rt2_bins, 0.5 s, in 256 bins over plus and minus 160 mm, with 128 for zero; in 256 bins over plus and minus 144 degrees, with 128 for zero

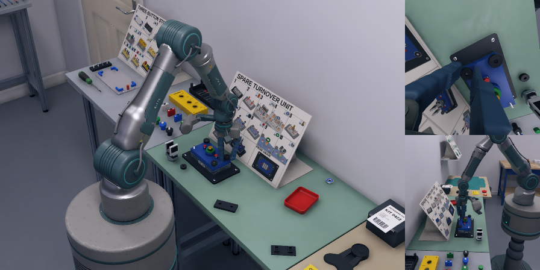R 515 6 925, 0 0 -100, -58 82 0, 23. Base. Camera -745 -1081 2218, 59 56 -58, 68 -74 -2

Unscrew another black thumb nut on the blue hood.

0 125 119 128 128 128 185 254 128 128 128
